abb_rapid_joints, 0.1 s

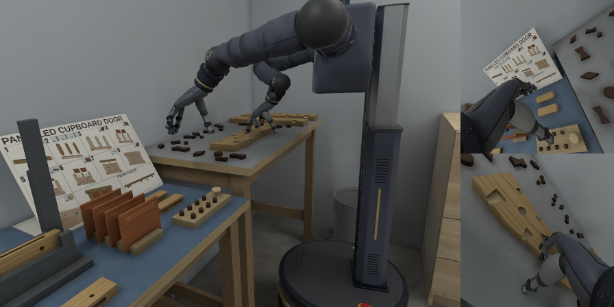R joints 77 15 -111 129 43 -104 118, 337 -42 877, -12 -17 -98, 99 -7 -11, 71, tips 15 -7 125, 20 42 64, 5 116 124, -14 119 116, -21 38 55. L joints 52 88 -63 122 58 -53 44, 470 384 971, 0 0 -100, -100 0 0, 96, tips 15 12 123, 21 -106 124, 4 -106 125, -13 -107 122, -28 -104 102. Torso joints 724. Base. Camera 92 1173 1133, 30 -91 -27, -95 -30 -5
T_ROB_R: MoveAbsJ [77.3,15.0,-111.1,129.0,43.1,-103.5,118.1], vmax, fine, tool0;
T_ROB_R: g_MoveTo 70.6;
T_ROB_R: Set_thumb [14.7,-6.6,124.6];
T_ROB_R: Set_index [20.1,41.6,63.8];
T_ROB_R: Set_middle [5.2,116.3,124.4];
T_ROB_R: Set_ring [-13.5,119.5,116.2];
T_ROB_R: Set_little [-20.7,38.2,54.9];
T_ROB_L: MoveAbsJ [52.2,87.7,-62.6,121.6,58.3,-52.7,44.2], vmax, fine, tool0;
T_ROB_L: g_MoveTo 96.0;
T_ROB_L: Set_thumb [15.1,12.0,123.1];
T_ROB_L: Set_index [21.1,-105.7,124.2];
T_ROB_L: Set_middle [4.0,-106.2,125.3];
T_ROB_L: Set_ring [-12.5,-106.9,121.5];
T_ROB_L: Set_little [-28.1,-104.4,102.2];
Set_torso [724.1];
Set_base [0.0,0.0,0.0];

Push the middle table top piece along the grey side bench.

T_ROB_R: MoveAbsJ [77.1,15.0,-111.1,129.2,43.4,-103.2,118.0], vmax, fine, tool0;
T_ROB_R: g_MoveTo 68.1;
T_ROB_R: Set_thumb [14.7,-6.7,124.8];
T_ROB_R: Set_index [20.1,41.6,63.7];
T_ROB_R: Set_middle [4.2,113.3,125.4];
T_ROB_R: Set_ring [-14.5,122.5,115.2];
T_ROB_R: Set_little [-20.6,38.1,54.9];
T_ROB_L: MoveAbsJ [52.2,87.8,-62.6,121.7,58.3,-52.7,44.2], vmax, fine, tool0;
Set_base [-0.2,0.0,0.0];
